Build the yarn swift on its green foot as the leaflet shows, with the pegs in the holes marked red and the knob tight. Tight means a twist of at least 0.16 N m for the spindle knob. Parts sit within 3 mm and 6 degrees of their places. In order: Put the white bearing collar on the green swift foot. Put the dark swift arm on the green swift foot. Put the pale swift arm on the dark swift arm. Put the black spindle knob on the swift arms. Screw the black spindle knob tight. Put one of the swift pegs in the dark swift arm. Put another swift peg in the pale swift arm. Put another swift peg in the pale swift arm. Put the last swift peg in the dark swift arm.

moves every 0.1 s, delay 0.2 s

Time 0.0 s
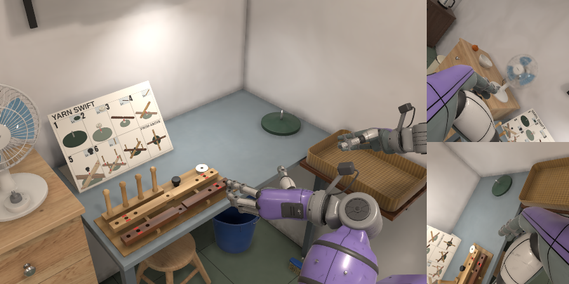C535 R589659479407535515529543586096t515488623i521606624m504606625r487607622e686663480 L524635414465520592593493537096t515512623i521394624m504394625r487393622e537670326

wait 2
Ri501500500r500489501
Ri502500500m501500500r500458494
Ri502500500m502500500r502437467
Rm502500500r503450448
Rr502479458
Rr501496480
Rr500499493
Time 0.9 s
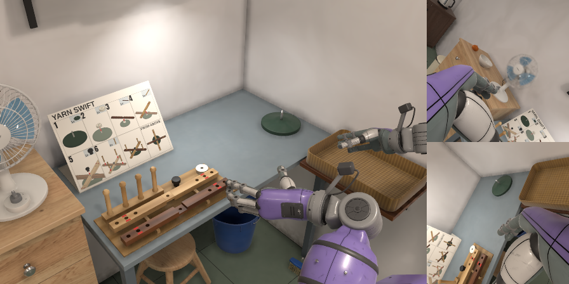C535 R589659479407535515529543586096t515488623i523605624m506606625r489543590e686663480 L524635414465520591593494537096t515512623i521394624m504394625r487393622e537670326

Rr500500495
R500498500r500501496 L500499500
R500495499e499498500 L500495499e500495500
R500489499e498494500 L501489499e500490499
R500484499e498489499 L501484499e501484498
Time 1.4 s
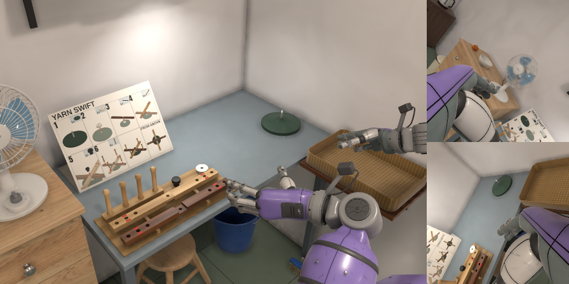C535 R589659480407535515529543586096t515488623i523606624m506606625r490540567e686663480 L524635414465520591593493537096t515512623i521394624m504394625r487393622e537669326

R501481500e499485498 L500481499e502480497
R501476500e499482497 L500476499e503476496
R500473500e499480497 L500473500e504473496
R500475499501500500500e499480497 L501475500e504474497
R500477500e500481497 L500477500501500500500e503477497
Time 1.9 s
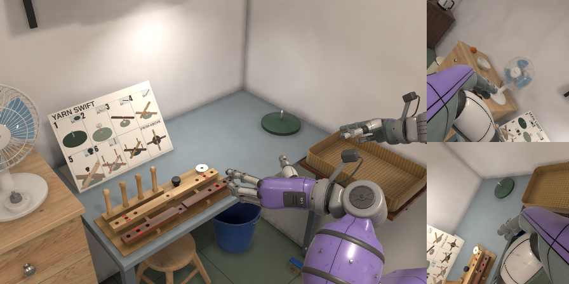C535 R590651479407535515529543586096t515488623i523606624m506606625r490540566e685656479 L524628413465520591593493537096t515512623i521394624m504394625r487393622e538661325

R500481500e500483498 L500481500e502480497
R500480500e500482498 L500480500e502479497
R500478500e501480497 L500478500e502477497
R500478500e501480497 L500479500e502478497
R500479500e501480497 L500480499e502478497
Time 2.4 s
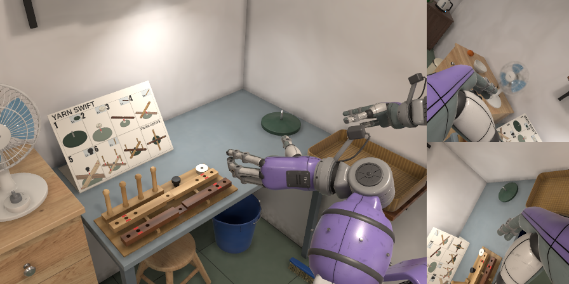C535 R590638479407535515529542586096t515488623i523606624m506606625r490540566e685646478 L524615413465520592593493537096t515512623i521394624m504394625r487393622e540648324

R500479500e501480497 L500479499e502478497
R500478499e501480497 L501478499e502477497
R500477499e501479497 L501477500e503476497
R500478500e501480497 L500478500e503477497
R500480500e502481497 L500480500e502479497
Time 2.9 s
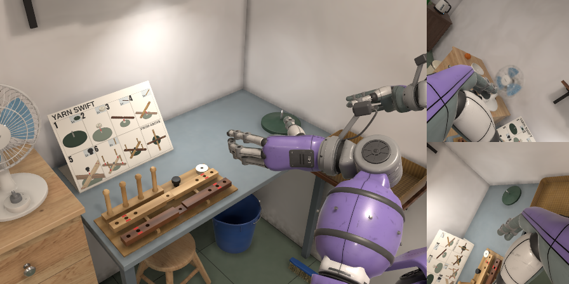C535 R590627479407534515529542586096t515488623i523606624m506606625r490540566e685636476 L524603413465520592593493537096t515512623i521394624m504394625r487393622e541636322

R500482499e502482497 L500481499e501480497
R501481499e503481497 L500481499500500501500e502479496
R501478499e503479496 L500479499e503477496
R500480500e503480496 L501480500e502477496
R500480500e503480496 L501480500501500500500e502476496
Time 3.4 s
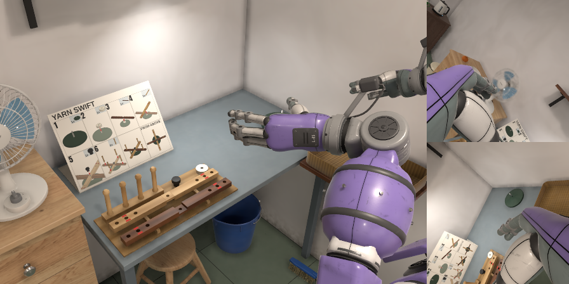C535 R590617478407534515529542586096t515488623i523606624m506606625r490540566e686626475 L524594412465519592593493537096t515512623i521394624m504394625r487393622e542625321

R500477499501500501500e503477494 L501477499e504473494
R500477499e504477494 L500478499e504472494
R500478500500500500500e504477493 L500478499e504471494
R500478501e504477492 L500478500e504470494
R500482502e505478491 L499481502e504470494
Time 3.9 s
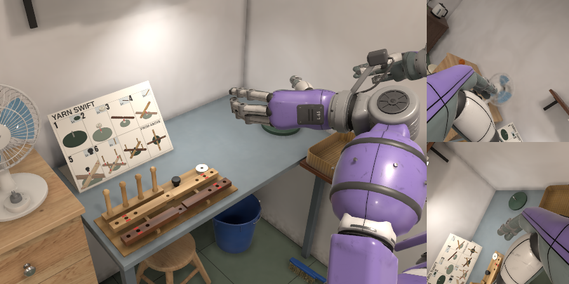C535 R590604478407534515529541586096t515488623i523606624m506606625r490540566e687614472 L524581412465519592593494537096t515512623i521394624m504394625r487393622e544612318

R500488502e506482491 L499487503499500499500e504472494
R499493502499500500500e504488493 L499492503e503478495
R499498503 L498497503e501488499
R499503503499500499500 L498501503499500500500e499497501
hold
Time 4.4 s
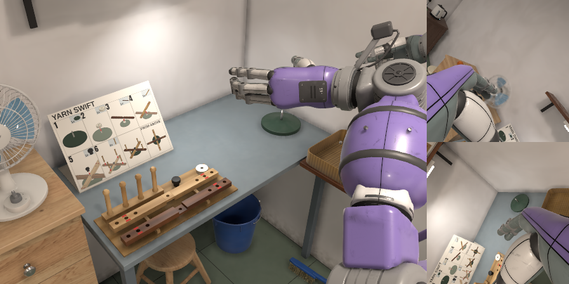C535 R590596479407534515529542586096t515488623i523606624m506606625r490540566e689604467 L524573413465519592593493537096t515512623i521394624m504394625r487393622e546597315

R500497499
hold
hold
Rt500505501i500491501m500494500 L502496498
R500499500499500500500t500511501i500486501m500489500 L505493496
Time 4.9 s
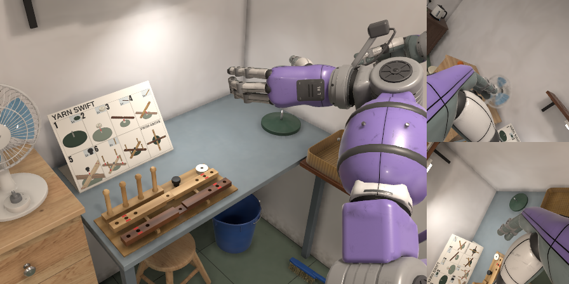C535 R589597480407535514529542586096t515488623i523606624m506606625r490540566e689605467 L523574414465520591593494537096t515512623i521394624m504394625r487393622e546596316

Rt500511501i501486500m500488500 L510486493
Rt500513500i501489500m500488500 L513481490
Rt500511500i500495500m500489500 L516476487
Rt500505500i500497500m500495500 L518473486
Rt500502500m500499500 L518473487
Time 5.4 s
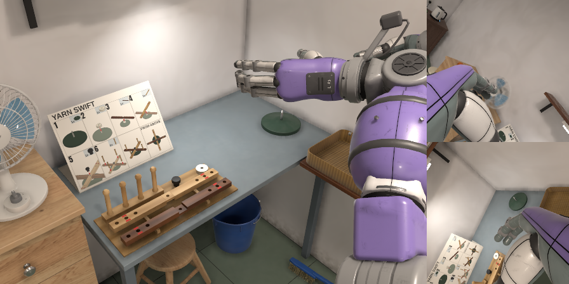C535 R589597480407535514529543585075t515501624i524589625m506593625r490540566e689605467 L527569411465520591593494537096t515512623i521394624m504394625r487393622e549593314

Rt500506500i500496500m500498500r500500499 L516477489
Rt500502500i500499500r500499500 L511484492
Rt500504500i500498500m500497500r500500499 L507490494
Rt500498500i500501500m500499500r500500501 L503495497
hold
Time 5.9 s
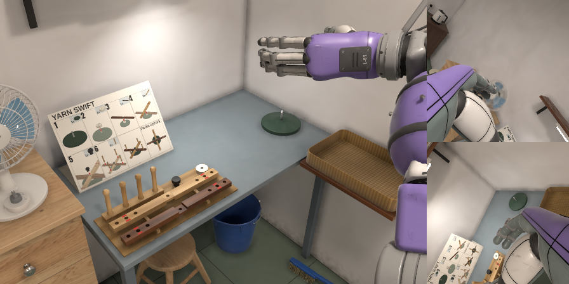C535 R589597480407535514529543585060t515510624i524584625m506586625r490540566e689605467 L535557405465520591593494537096t515512623i521394624m504394625r487393622e555587312

Rt500498500m500501500
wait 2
B504500502
B511501507
B521502512
B529503517
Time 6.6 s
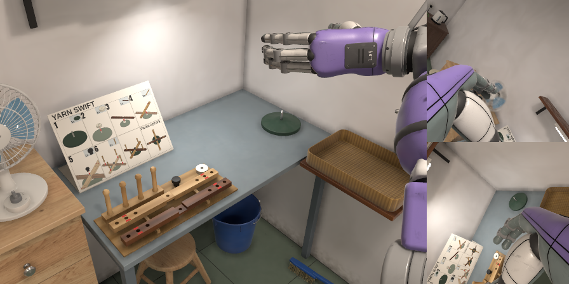C535 R589597479407535514529543585062t515508624i524585625m506585625r490540567e689605468 L536556404465520591593494537096t515512623i521394624m504394625r487393622e556586312

B538504521
B545504525
B552505529
B556506532
B562507535
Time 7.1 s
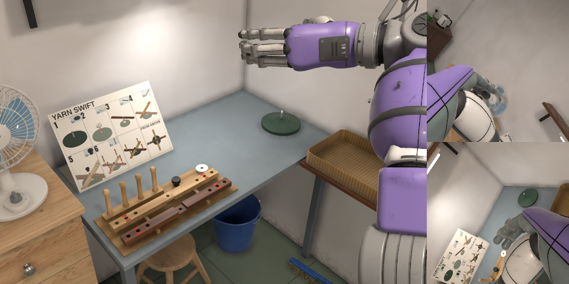C535 R574597489407535508524543587062t515508624i524585625m506586625r490540567e674604484 L525556410459520589590494543096t515512623i521394624m504394625r487393622e551586320

B566508538
B570508541
B574509543
B576509543
B574508542
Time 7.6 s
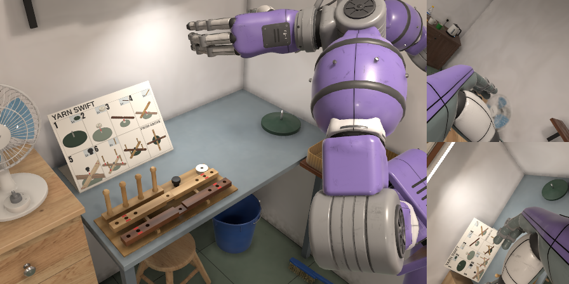C535 R541597505406535496512543589062t515508624i524585625m506586625r490540567e642604512 L503556421448520583584494554096t515512623i521394624m504394625r487393622e541586334

B572508541
B571508541
B568508539
B565507537
B561507535
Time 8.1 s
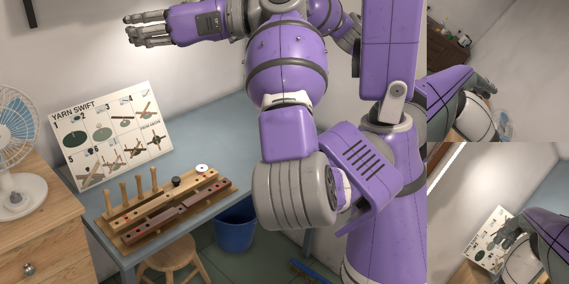C535 R500597519408535482499543590062t515508624i524585625m506586625r490540567e598604541 L475556430436520574575494566096t515512623i521394624m504394625r487393622e525586350

B555506532
B550506529
B543504525
B535503520
B526502515
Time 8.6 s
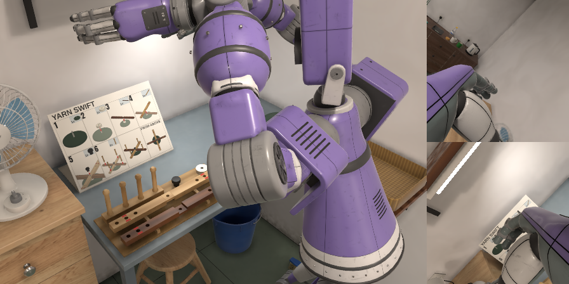C535 R466597525411535471488543589062t515508624i524585625m506586625r490540567e561604559 L452556434427520566566494575096t515512623i521394624m504394625r487393622e512586360

B518502510
B509501505
hold
hold
hold
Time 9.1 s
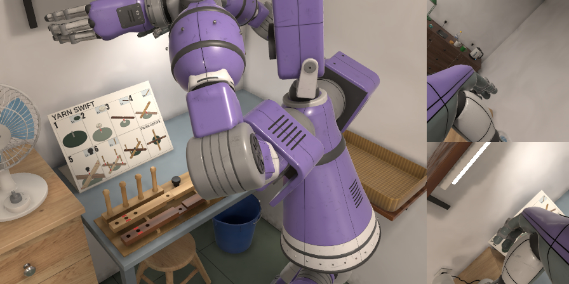C535 R451597526413535466483543589062t515508624i524585625m506586625r490540567e545604565 L442556435424520562562494578096t515512623i521394624m504394625r487393622e506586364

hold
hold
hold
L500500500
hold
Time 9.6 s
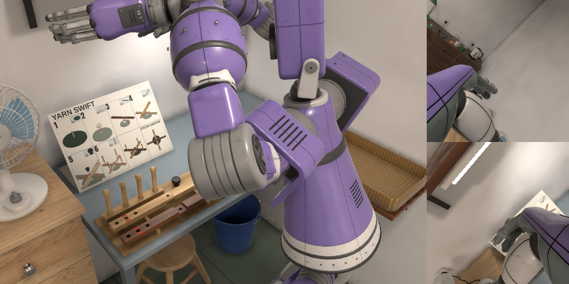C535 R452597526413535466483543589062t515508624i524585625m506586625r490540567e545604565 L442556434424520562562494578096t515512623i521394624m504394625r487393622e506586364

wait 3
R499503497498499500500
R498508494495497499500
R496514489492495498500
R495518485489493497500
R494522480485491496500
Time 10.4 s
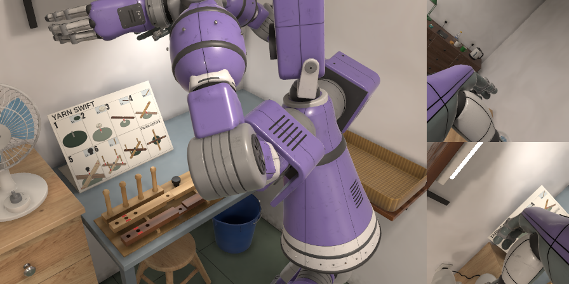C535 R451599524414534463481547586062t515508624i524585625m506586625r490540567e544606565 L442556435424520562562494578096t515512623i521394624m504394625r487393622e506586364

R495525476481490496500
R496527472478489496500e495526504
R498528468474488495500e496529504
R500526466470488494500e496534503
R503523465466488493500e496539501
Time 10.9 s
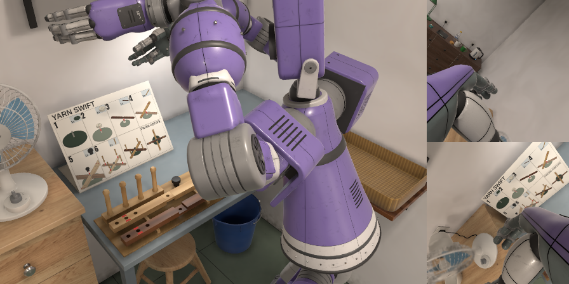C535 R449610513423526442473570567062t515508624i524585625m506586625r490540567e541616566 L442556435424520562562494578096t515512623i521394624m504394625r487393622e506586364

R505520466462489492500e498544500
R506515468458490491500e500548499
R507509474454491491500e502551497
R506504482451493490500e506553495
R505500492449496488500e509554492
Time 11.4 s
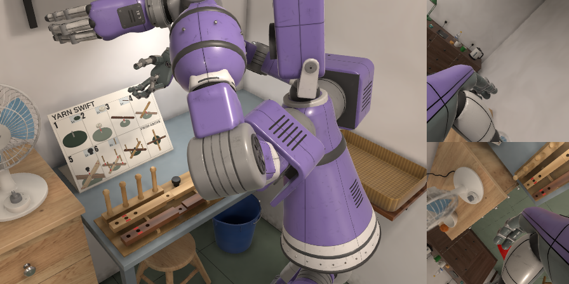C535 R451619494438486423478598500062t515508624i524585625m506586625r490540567e539636567 L442556435424520562562494578096t515512623i521394624m504394625r487393622e506586364

R503498503447499486500e513554488
R499501515444501484500
R495505528442503483500e521556482
R492515540443506481500e525553480
R490527552442508479500e530552477
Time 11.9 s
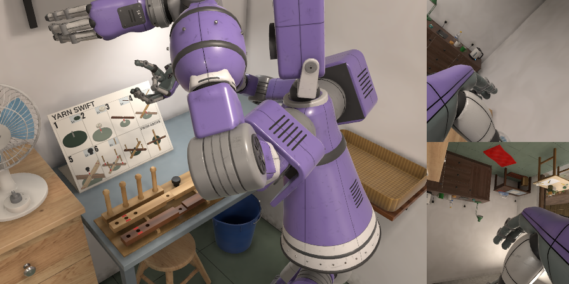C535 R452618495431441458499559420062t515508624i524585625m506586625r490540567e545663562 L442556435424520562562494578096t515512623i521394624m504394625r487393622e506586364

R491541558442510478500e533550473
R493557561443512476500
R498573560444513474500
R505587557446514473500
R514603555445517471500
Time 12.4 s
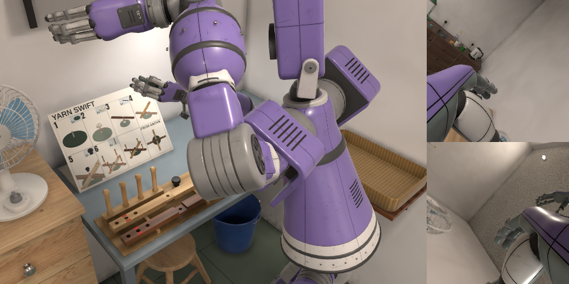C535 R447638525409466525487465407062t515508624i524585625m506586625r490540567e560688551 L442556435424520562562494578096t515512623i521394624m504394625r487393622e506586364

R523608553447520470500e541525466
R529606554451523469500e534517472
R532593551457522469500e523509484
R532574543465519471500e512503495
R531561533471514472500e506500501
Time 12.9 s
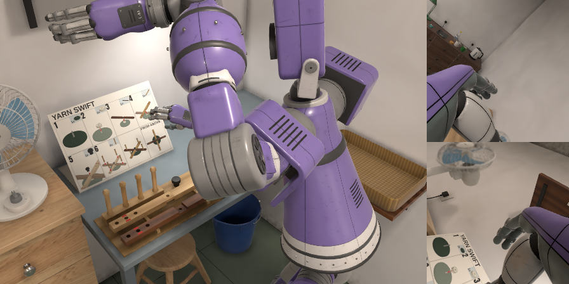C535 R458692554427549548436427478062t515508624i524585625m506586625r490540567e580702536 L442556434424520562562494578096t515512623i521394624m504394625r487393622e506586364

R530547522476509475500e502498504
R530539513478505476500e501498505
R529531505480502479500e500498506
R527524500482500481500e499497507
R525517497484498483500e499497506
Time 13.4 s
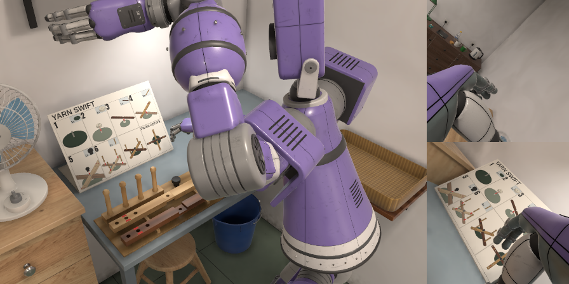C535 R475721566468592523409463520062t515508624i524585625m506586625r490540567e584702536 L442556435424520562562494578096t515512623i521394624m504394625r487393622e506586364

R522512495486496486500e499497506
R519508494488496489500e500497505
R516505493490496491500e500498504
R513502494492496493500e499498503
R510502495494497495500
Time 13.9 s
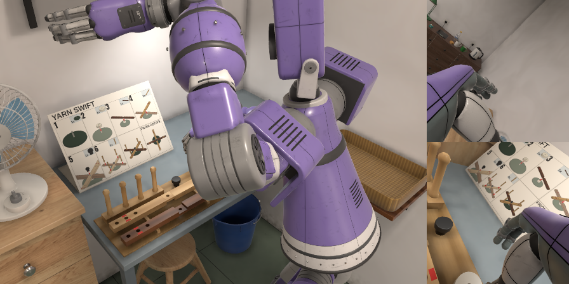C535 R487729563490599500403490521062t515508624i524585625m506586625r490540567e584701538 L442556435424520562562494578096t515512623i521394624m504394625r487393622e506586364

R506501497496498497500
R502501498498499498500
R501500500
hold
hold
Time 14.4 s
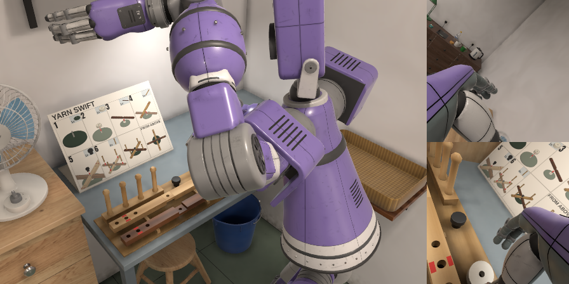C535 R492730561498599490401500517062t515508624i524585625m506586625r490540567e584700540 L442556435424520562562494578096t515512623i521394624m504394625r487393622e506586364

hold
R499503500
R499507500
R499514500
R500519500
R499523499
R499525499
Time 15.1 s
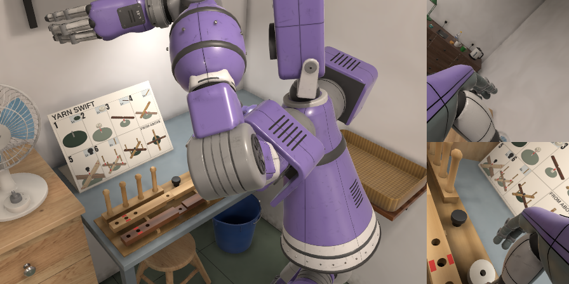C535 R491731561498599490401500517062t515508624i524585625m506586625r490540567e584700539 L442556435424520562562494578096t515512623i521394624m504394625r487393622e506586364

R500523500
R500519500t500503500i500497500m500497500
R500513500t500505500i500495500m500495500
R500508500t500505500i500495500m500495500
R500503500t500505500i500495500m500495500
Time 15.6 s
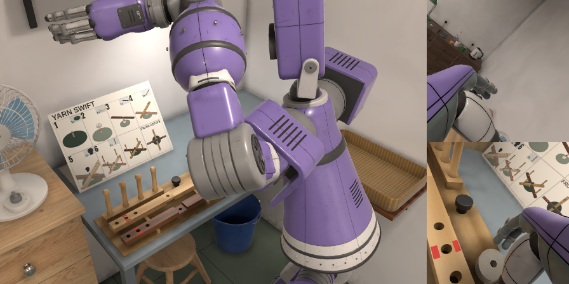C535 R491744561498599490401500517061t515509624i524584625m506585625r490540567e585702537 L442556435424520562562494578096t515512623i521394624m504394625r487393622e506586364

Rt500504500i500495500m500495500
Rt500504500i500495500m500495500
R500500500t500504500i500495500m500495500
Rt500504500i500495500m500495500
Rt500499500i500495500m500498500
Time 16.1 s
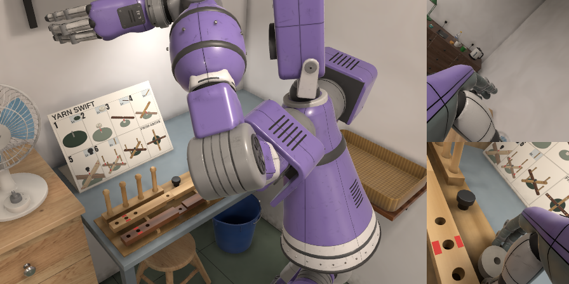C535 R491746561498599490401500517047t515515624i524577625m506577625r490540567e585702536 L442556435424520562562494578096t515512623i521394624m504394625r487393622e506586364

Rt500506499i500498499m500497499r500500499
Rt501520496i499493498m500492497r500500497
Rt502532492i498488497m500487496
Rt503533491i498485497m500485495r500500497
R500499500t503532490i498483496m500484495r500500497
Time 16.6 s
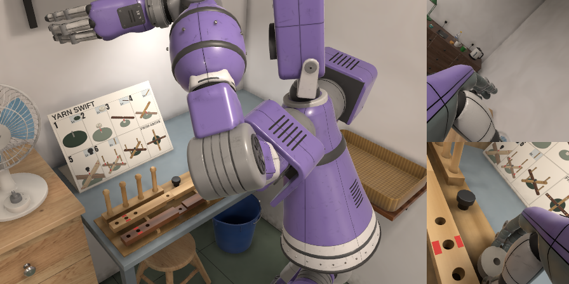C535 R491746561498599490401500517039t515519624i524573625m506573625r490540565e585702536 L442556435424520562562494578096t515512623i521394624m504394625r487393622e506586364

R500496500500501500500i498482496m500483495r500500497
R501492501r500500497
R504486504500503500500r500501497
R507480507500505500500
R512474511500509500500r500501497
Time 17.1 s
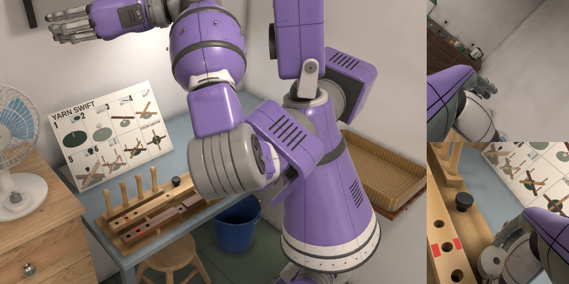C535 R491744561498599490402500518038t515520624i524573625m506573625r490540561e585702536 L442556435424520562562494578096t515512623i521394624m504394625r487393622e506586364

R516472516500512500500
R521474520500515500500e511500498
R524478523499518500500r500501499
R527481526499519500500
R528485528500519499500
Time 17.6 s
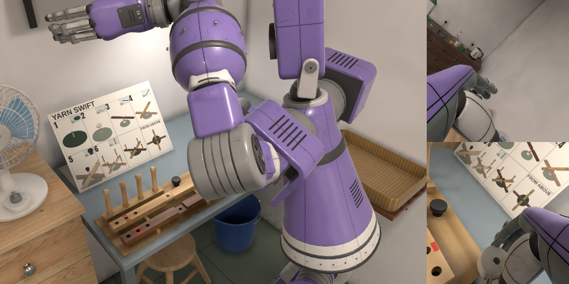C535 R499731569496599490408500538038t515520624i524572625m506573625r490541557e590701537 L442556435424520562562494578096t515512623i521394624m504394625r487393622e506586364

R529488528501519499500
R529489528500520500500
R530491528500520500500
R529492529500520500500
R529493529500519499500
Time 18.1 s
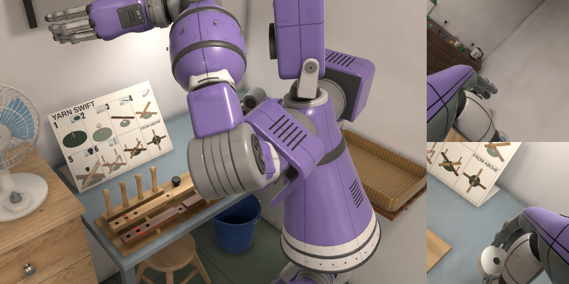C535 R514723583492599492427500568038t515520624i524572625m506573625r490542556e597701536 L442556435424520562562494578096t515512623i521394624m504394625r487393622e506586364

R530493530500519499500
R530495529501519499500
R531496529501520499500
R530496529500520500500
R530497530500520500500
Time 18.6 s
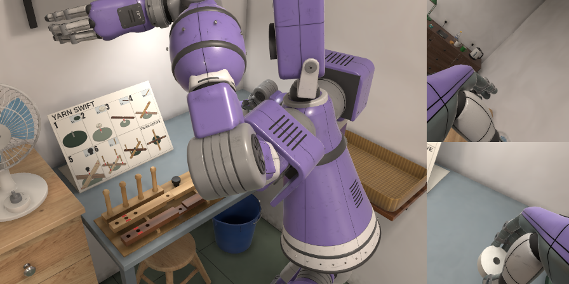C535 R530720598490599495454500589038t515520624i524572625m506573625r490542556e600700535 L442556435424520562562494578096t515512623i521394624m504394625r487393622e506586364

R530497530500520500500
R531498530500520499500
R531498530501520499500
R530499529501520499500
R530499529500520500500
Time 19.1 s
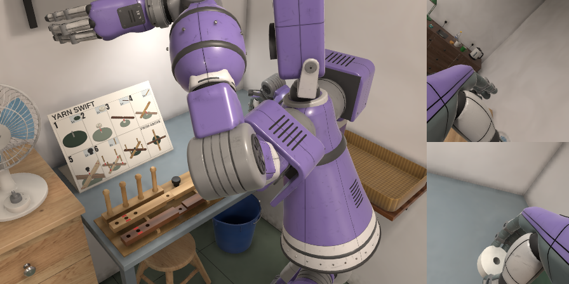C535 R544719612489599498485500599038t515520624i524572625m506573625r490542556e600700537 L442556435424520562562494578096t515512623i521394624m504394625r487393622e506586364

R529500529500519500500
R530501530500519499500
R530502530501520499500
R530503529501520500500
R530504529500519500500
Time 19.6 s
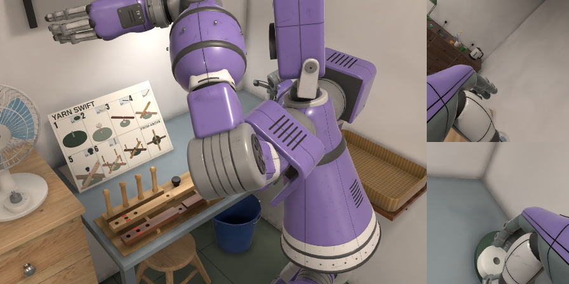C535 R561719629490599502523501597038t515520624i524572625m506573625r490542556e597697542 L442556435424520562562494578096t515512623i521394624m504394625r487393622e506586364

R528507528500517499500
R527510526501515499500
R521512521501511500500
R516511516501508500500
R510509510500505499500
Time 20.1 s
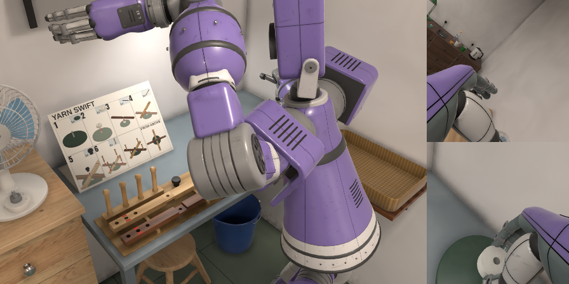C535 R576723643491599505552500586038t515520624i524572625m506573625r490542556e593693550 L442556435424520562562494578096t515512623i521394624m504394625r487393622e506586364

R505507504
R501504502
R500501500501500500500
hold
hold
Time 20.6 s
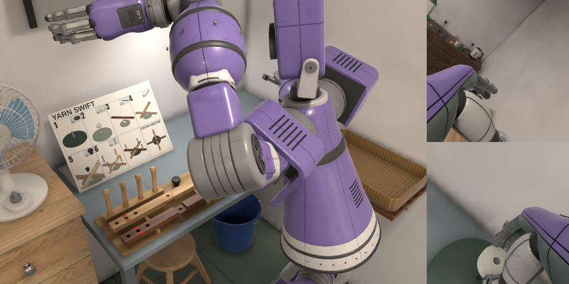C535 R580726647492599506557500582038t515520624i524572625m506573625r490542556e592691552 L442556435424520562562494578096t515512623i521394624m504394625r487393622e506586364

hold
R499502500
R499504499500500499500
R499507498
R500509499
R500510499
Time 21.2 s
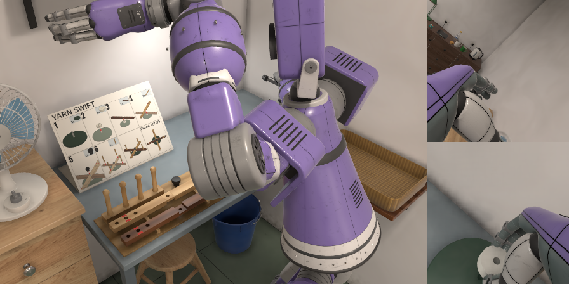C535 R579727647492599506557500582038t515520624i524572625m506573625r490542556e592691552 L442556435424520562562494578096t515512623i521394624m504394625r487393622e506586364

R500509500
R500507500
R500504500
R500503500
hold
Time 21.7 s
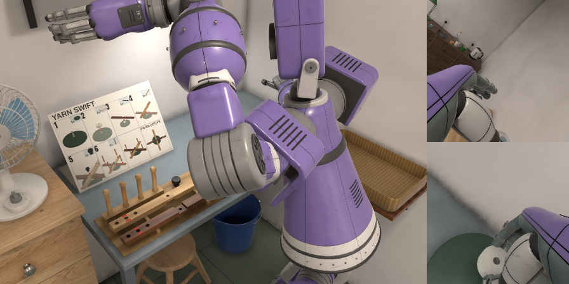C535 R579731646492600506557499582038t516520624i524572625m506573625r490542556e592692551 L442556435424520562562494578096t515512623i521394624m504394625r487393622e506586364

hold
hold
R500503500
R500506500
R499511500
